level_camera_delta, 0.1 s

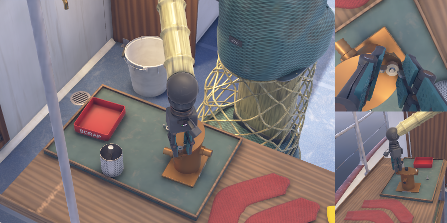R 54 1246 1090, 1 100 -1, -97 1 -24, 29. Camera 2259, 1 71 70, 100 -1 0

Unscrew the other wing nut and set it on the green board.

R499500500500500500471
